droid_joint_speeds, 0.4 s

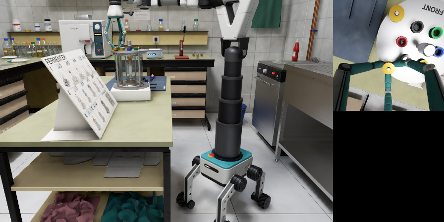R joints 90 59 -86 84 -91 94 164, 558 -340 1080, 0 0 -100, 76 66 0, 21, tips 0 -17 199, 15 9 199, -15 8 199. Torso joints 456. Base. Camera 1223 870 1157, -61 -74 -30, -77 64 0

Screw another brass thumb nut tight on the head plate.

[0.00, 0.00, 0.00, -0.01, 0.01, 0.00, -0.01, 0.83, 0.000, -0.053, 0.015, 0.063, 0.034, 0.024, -0.059, 0.037, 0.024, 0.000, 0.000, 0.000, 0.000]
